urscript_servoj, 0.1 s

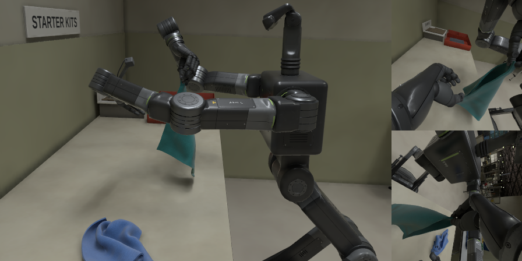R joints 91 23 -44 89 128 -106 -84, 373 -40 399, 16 46 -87, -95 32 0, 0, tips 16 39 125, 22 50 126, 4 46 124, -12 47 122, -28 49 109. L joints 91 12 -71 43 135 -94 -16, 500 -7 301, -73 -23 -64, -30 95 0, 27, tips 15 -26 124, 21 -68 125, 4 -68 125, -12 -69 121, -27 -70 109. Torso joints 282. Base. Camera 320 1231 602, 1 -96 -29, -100 -2 4
servoj([1.5797, 0.3927, -0.7638, 1.5605, 2.2400, -1.8462, -1.4672]) # right
rq_move(255) # right
set_thumb([0.016, 0.039, 0.125]) # right
set_index([0.022, 0.050, 0.126]) # right
set_middle([0.004, 0.046, 0.124]) # right
set_ring([-0.012, 0.047, 0.122]) # right
set_little([-0.028, 0.049, 0.109]) # right
servoj([1.5963, 0.2059, -1.2388, 0.7557, 2.3476, -1.6438, -0.2771]) # left
rq_move(183) # left
set_thumb([0.015, -0.026, 0.124]) # left
set_index([0.021, -0.068, 0.125]) # left
set_middle([0.004, -0.068, 0.125]) # left
set_ring([-0.012, -0.069, 0.121]) # left
set_little([-0.027, -0.070, 0.109]) # left
set_torso([0.282])
set_base([0.000, 0.000, 0.0000])

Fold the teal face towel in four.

set_thumb([0.016, 0.052, 0.121]) # right
set_index([0.020, 0.041, 0.122]) # right
set_middle([0.004, 0.044, 0.123]) # right
set_ring([-0.012, 0.048, 0.122]) # right
set_little([-0.028, 0.050, 0.109]) # right
rq_move(182) # left
set_thumb([0.015, -0.026, 0.125]) # left
